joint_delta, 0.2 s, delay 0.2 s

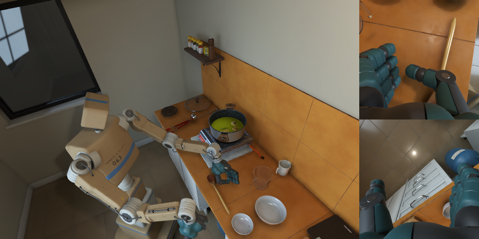R joints 56 16 62 18 -116 -81, 662 -243 161, 0 0 -100, 0 100 0, 156, tips 0 -96 181, 43 93 184, 14 93 184, -14 93 184, -43 93 184. L joints 47 13 54 -149 75 -119, 752 168 50, 38 -32 -87, -57 -82 5, 20, tips 0 -15 162, 43 -61 184, 14 -61 184, -14 -61 184, -43 -61 184. Torso joints 637. Camera 905 -618 1289, -37 69 -62, 92 36 -14

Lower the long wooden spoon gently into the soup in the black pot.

L523472478503493507499t500500500i500501499m500501499r500501499l500501499
